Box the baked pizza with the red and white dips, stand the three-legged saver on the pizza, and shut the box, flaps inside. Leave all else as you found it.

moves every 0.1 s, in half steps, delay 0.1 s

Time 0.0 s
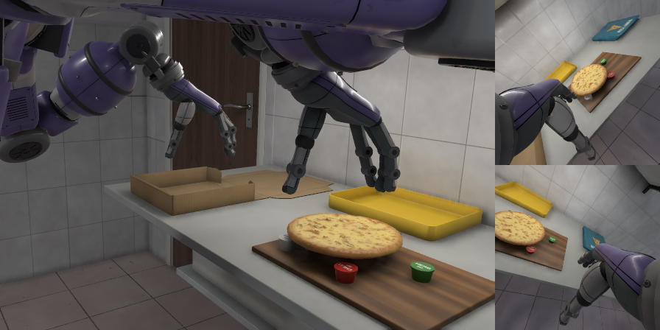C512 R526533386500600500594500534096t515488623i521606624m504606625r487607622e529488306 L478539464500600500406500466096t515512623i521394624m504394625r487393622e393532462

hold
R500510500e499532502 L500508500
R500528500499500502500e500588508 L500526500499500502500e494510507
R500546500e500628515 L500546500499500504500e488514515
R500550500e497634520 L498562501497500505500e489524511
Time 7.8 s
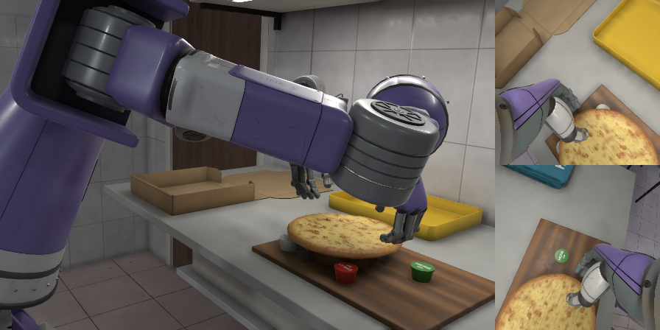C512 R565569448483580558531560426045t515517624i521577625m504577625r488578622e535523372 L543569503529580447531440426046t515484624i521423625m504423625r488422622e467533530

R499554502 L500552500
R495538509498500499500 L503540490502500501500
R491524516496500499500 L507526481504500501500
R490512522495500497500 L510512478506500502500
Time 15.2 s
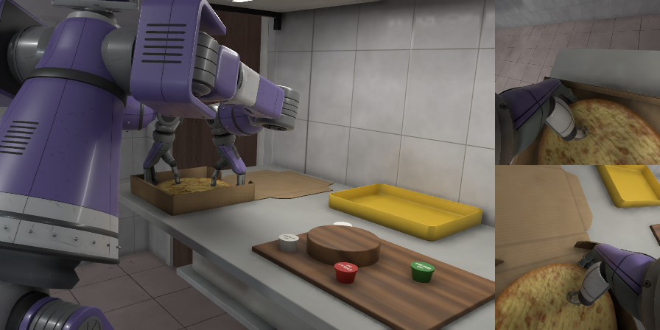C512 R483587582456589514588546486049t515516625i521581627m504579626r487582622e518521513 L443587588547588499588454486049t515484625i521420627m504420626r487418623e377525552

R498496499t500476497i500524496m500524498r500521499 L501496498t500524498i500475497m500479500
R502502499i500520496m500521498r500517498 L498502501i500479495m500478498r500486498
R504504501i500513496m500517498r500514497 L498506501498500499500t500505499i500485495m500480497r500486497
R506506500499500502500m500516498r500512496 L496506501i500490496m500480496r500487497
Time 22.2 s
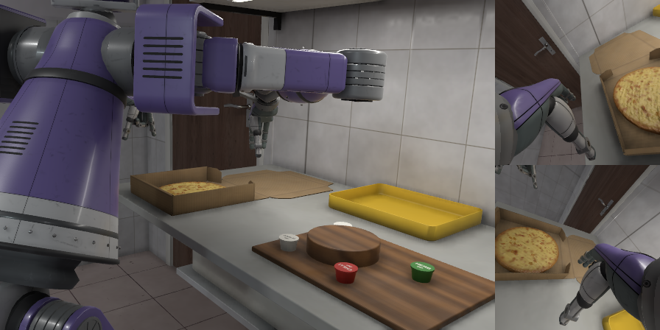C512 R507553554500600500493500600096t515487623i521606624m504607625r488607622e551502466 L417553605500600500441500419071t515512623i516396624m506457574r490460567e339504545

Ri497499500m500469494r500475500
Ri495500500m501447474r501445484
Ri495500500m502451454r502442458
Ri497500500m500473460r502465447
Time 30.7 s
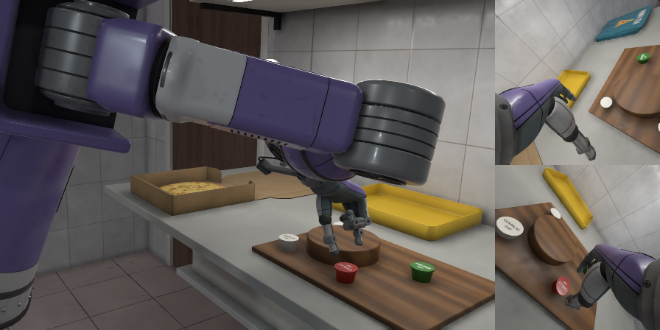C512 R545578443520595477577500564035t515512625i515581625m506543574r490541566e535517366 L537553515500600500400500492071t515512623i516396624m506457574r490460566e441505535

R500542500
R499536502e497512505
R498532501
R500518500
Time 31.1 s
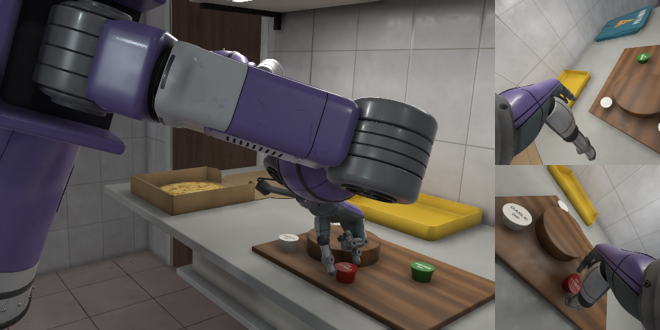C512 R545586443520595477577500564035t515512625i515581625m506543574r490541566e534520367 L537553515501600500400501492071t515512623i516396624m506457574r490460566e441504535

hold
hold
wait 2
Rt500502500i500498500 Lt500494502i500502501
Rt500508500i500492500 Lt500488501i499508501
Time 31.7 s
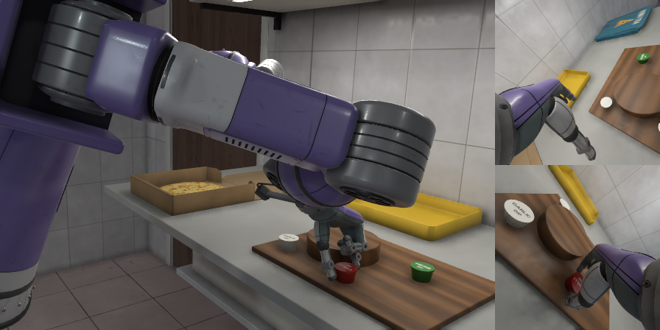C512 R545586443520595477577500564034t515513625i515581625m506543574r490541566e533521367 L537553515500600500400500492069t515511623i516397625m506457574r490460566e441504535

Rt500512500i500488500 Lt500485501i500512501
Rt500511500i500488500 Lt500489500i500512500
Rt500504500i500498500 Lt500490500i500510500
Rt500503499i500496499m500500499r500500499 Lt500498500i500499500
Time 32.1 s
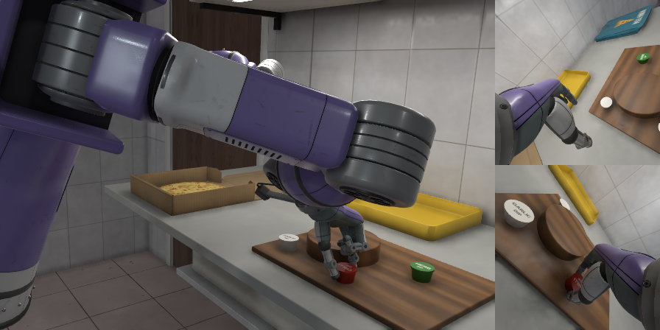C512 R545586443520595477577500564021t515521625i515572626m506543574r490541566e533521367 L537553515500600500400500492045t515494625i515412626m506457574r490460566e441504535

Rt501507498i501491498m500500497r500500497 Lt500494500i500504500m500500499r500500499
Rt501510497i502489497 Lt500500499i500500499m500499500r500499500
Ri501490498m500500497r500500497 Lt500497500i500503500
Rt500512498i501488498m500500497r500500497 Lt500497500i500505500m500500501
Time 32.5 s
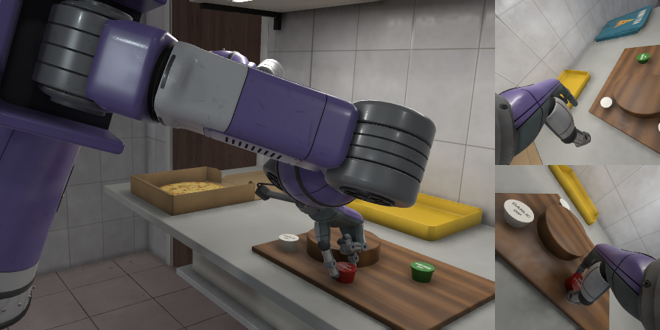C512 R545586443520595477577500564020t515522624i516571625m506543571r490541563e533521367 L537553515500600500400500492042t515491624i515414625m506456574r490459566e441504535

Rm500500497 Lt500496500m500501500
Rm500500497r500500497 Lt499500500i500501500
Rt501512498m500500497 Lt500499500i500501500
Rm500500497r500501497 Lt500495500i500506500m500500499r500500499
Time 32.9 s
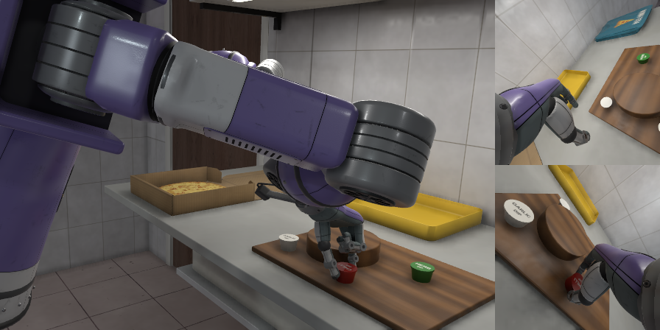C512 R545586443520595477577500564020t515522624i515571626m507543566r490541559e533521367 L537553515500600500400500492036t515488624i515419626m506457574r490459566e441504535

Lt500499500i500501500m500499500r500501500
Rm500501498r500501498
Lm500500501
hold
R500498500m500501498r500501499
R500480500
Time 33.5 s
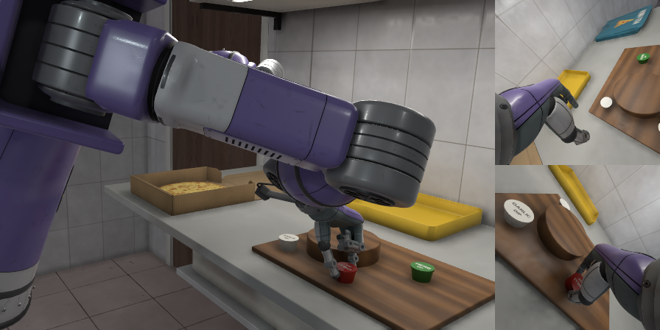C512 R545586443520595477577500564020t515522624i515571626m507544564r490542556e533521367 L537553515500600500400500492035t515488624i515419626m506457574r490460566e441504535

R500460500
R501448498
R504444493
R514440477500498500500e506460471
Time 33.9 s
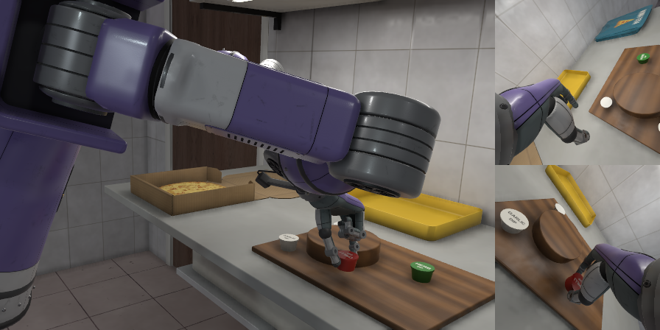C512 R545578443520595477577500564021t515522624i515571626m507545562r490543556e535516365 L537553515500600500400500492035t515488624i515419626m506457575r490460566e441504535

R526438457498496499500 L499502498
R535438441498494499500 L495508482504492501500
R539442432500494500500 L489516464507484504500
R543444427500492500500 L484528446511478505500
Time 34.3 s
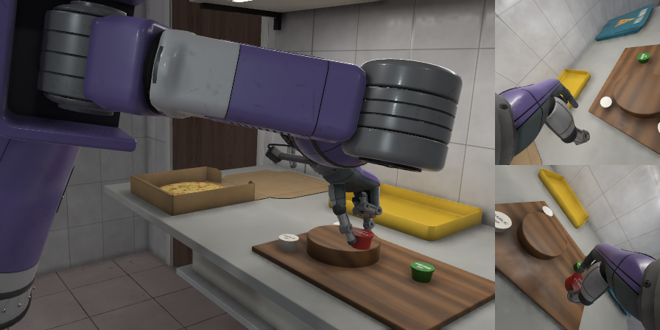C512 R551564433521595477574500567021t515522624i515571626m507545562r490543556e533507350 L536554513500600502401500487035t515488624i515419626m506457575r490460566e442505534

R542446430499492502500e472462420 L480534435515472506500
R532456442499496502500e474466435 L477536432517470507500
R524466457500498500500 L477538430514468508500
R513484476 L477538430514468508500
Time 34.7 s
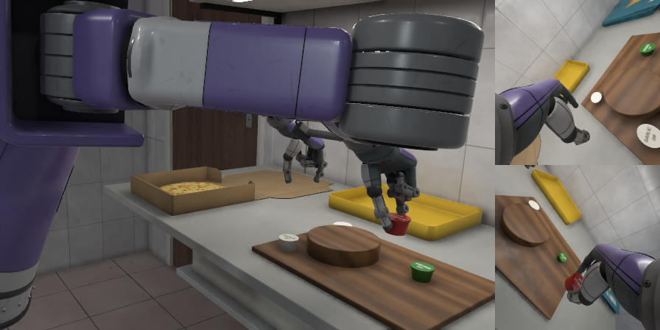C512 R559554419521595478571500570021t515522624i515571626m507545562r490543556e527501335 L531561499494599512406498467035t515488624i515419626m506457575r490460566e452509530

L479534432515468506500
L477538430517468507500e577524444
L478534434515470506500
L482528443513476506500
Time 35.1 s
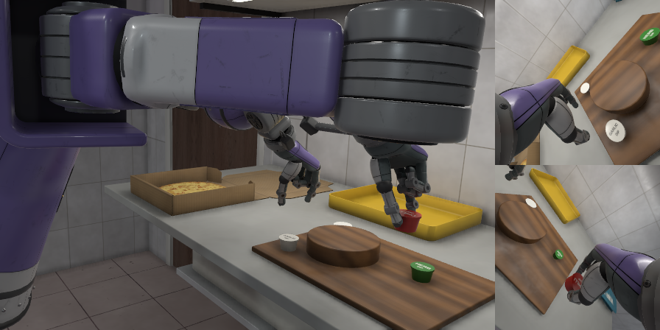C512 R560552417522595478571500570021t515522624i515571626m507545562r490543556e527500335 L526569484485597520417499445035t515488624i515419626m506457575r490460566e468514518

R500500500 L486522459509482506500e542510458
R500500500500498500500 L493512480505490503500e525496476
hold
R500500500
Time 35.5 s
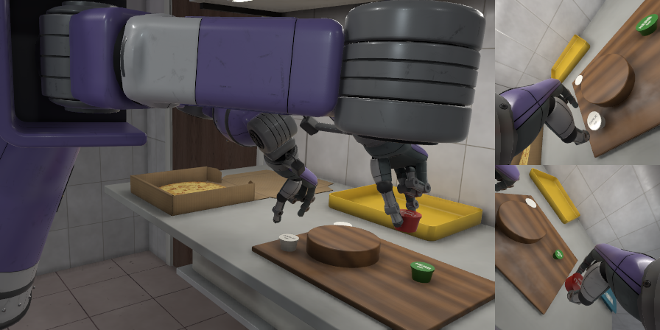C512 R560552417522595478571500571021t515522624i515571626m507545562r490543556e527500335 L524573477480595524423501436035t515488624i515419626m506457575r490460566e474516512

hold
L500502500
L502520501
L502542499
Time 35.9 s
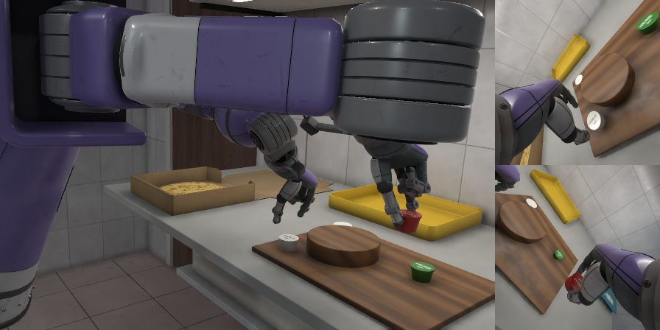C512 R560552417522595478571500571021t515522624i515571626m507545562r490543556e527500335 L524575477480595524423500436035t515488624i515419626m506457575r490460566e473517512

L501546498
L501542498
L500536500
L498532499
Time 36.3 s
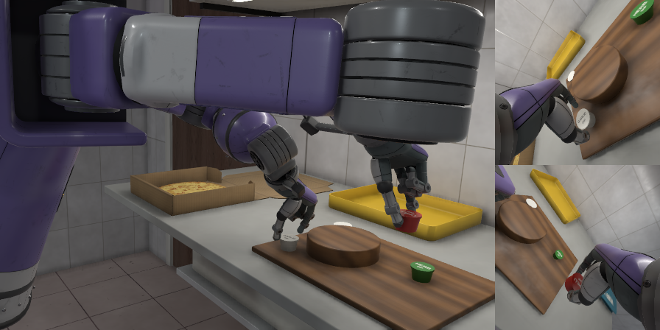C512 R560552417522595478571500571021t515522624i515571626m507545562r490543556e527500335 L524584477480595524423500436035t515488624i515419626m506457575r490460566e473522510

L500518500
L500506500
hold
hold
Lt500497500i500502500
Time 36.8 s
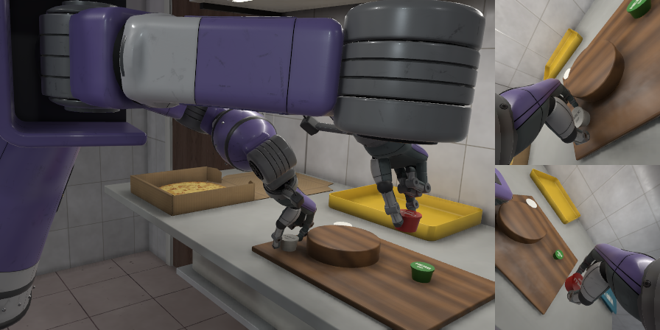C512 R560552417522595478571500571021t515522624i515571626m507545562r490543556e527500335 L524586477480595524423500436035t515488624i515419626m506457575r490460566e473523510

Lt500492500i500508500
Lt500488500i500512500
Lt500489500i500512500
Lt500499500i500502500
Lt501497499i501505499m500500499r500499499
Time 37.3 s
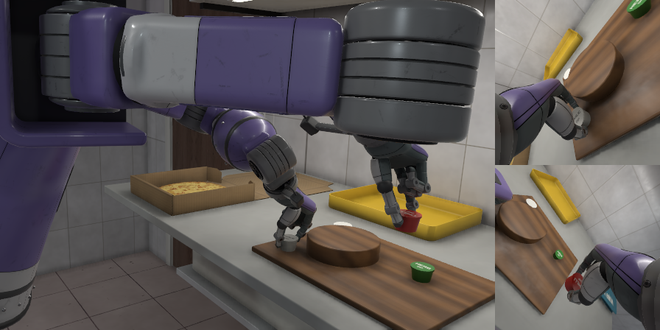C512 R560552417522595478571500571021t515522624i515571626m507545562r490543556e527500335 L524586477480595524423500436022t515479625i515428626m506457574r490460566e473523510

Lt501492498i501509497m500500497r500500497
Lt501489497i501511497
Lm500500497r500500497
Lt501488498i501511498m500500497r500500497
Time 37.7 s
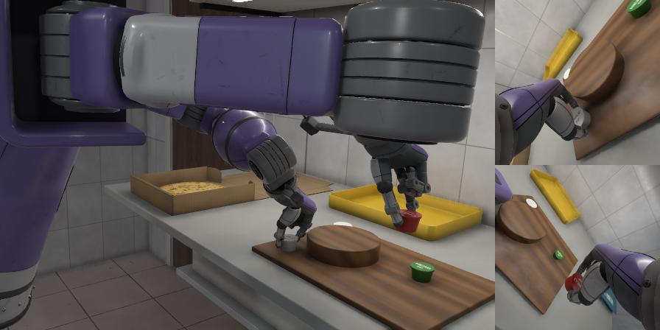C512 R560552417522595478571500571021t515522624i515571626m507545562r490543556e527500335 L524586477480595524423500436021t515478624i516430625m506457572r490460563e473523510

Lt500489498m500500497r500500497
Lm500500497r500500497
L500498500
L500480500m500500497r500499497
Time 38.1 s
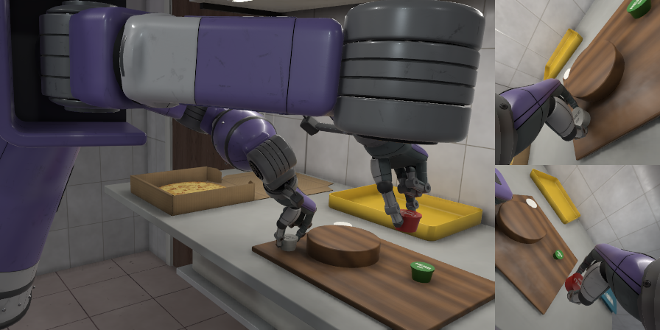C512 R560552417522595478571500571021t515522624i515571626m507545562r490543556e527500335 L524586477480595524423500436020t515478624i515429625m506457568r490460560e473523510

L500458500e504474507
L499446504500502500500m500500497e503466513
L497442510500504500500m500499498r500499499e495464519
L489442526499514502500
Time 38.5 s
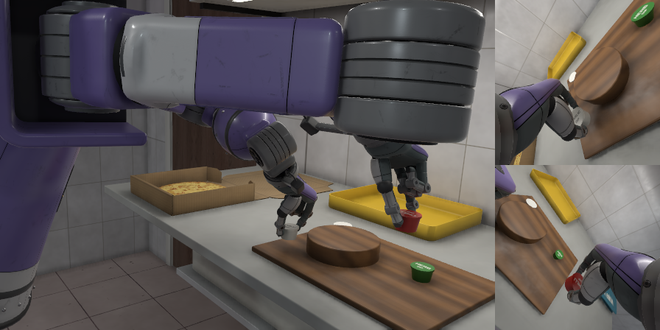C512 R560552417522595478571500571021t515522624i515571626m507545562r490543556e527500335 L524577477481595524423500437020t515478624i515429625m506457564r490459557e473517513

L482444543499526502500
L476450558500532500500t501489498m500499499r499499499
L475454564500534500500
L477458564500536500500
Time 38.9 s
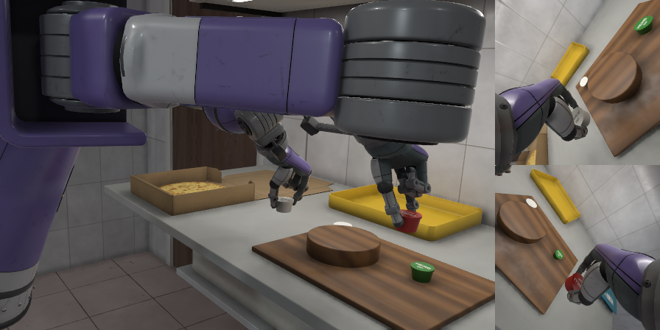C512 R560552417522595478570500571021t515522624i515571626m507545562r490543556e527500334 L520566487485595528412500453021t515478624i515429625m506455563r490457556e459508526

L477458564500536500500e405460553
L475460564500534500500
L475460562500534500500
L480468551500528500500
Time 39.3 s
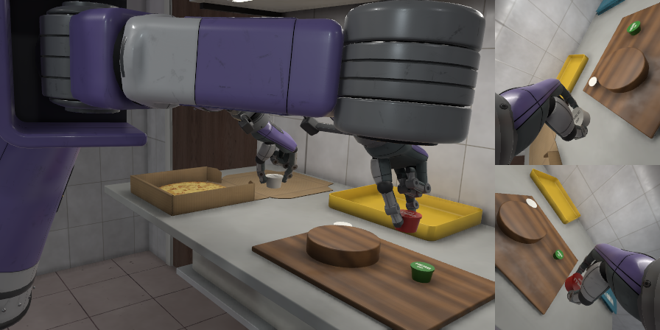C512 R560552417522595478570500571021t515522624i515571626m507545562r490543556e527500334 L515557502493595531402500478021t515478624i515429625m506455563r489457556e438501536

L486476536500520500500
L492486521499512502500
hold
hold
